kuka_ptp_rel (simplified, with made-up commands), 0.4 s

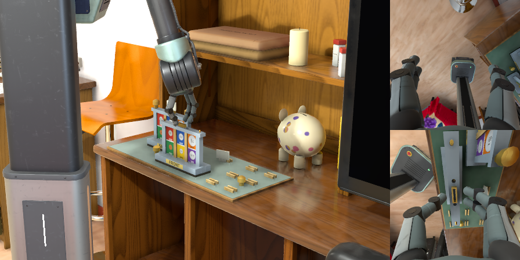R joints -16 18 115 16 -95 52, 343 -309 171, 4 -2 -100, 71 -70 4, 31, tips 0 -25 145, 12 24 147, -12 24 147. L joints 37 -9 69 -8 -106 93, 599 164 285, 0 0 -100, 0 -100 0, 126, tips 0 75 145, 12 -74 147, -12 -74 147. Torso joints 945. Base. Camera -1648 -490 741, 95 7 -29, 7 -100 0

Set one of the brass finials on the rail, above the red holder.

R: PTP_REL {A1 0.09, A2 1.08, A3 1.79, A4 1.28, A5 -1.64, A6 -33.86}
R: GRIP(33.3)
R: SET_thumb({thumb_x 0.0, thumb_y -1.2, thumb_z 0.0})
R: SET_index({index_x 0.0, index_y 1.0, index_z 0.1})
R: SET_middle({middle_x 0.0, middle_y 1.3, middle_z 0.0})
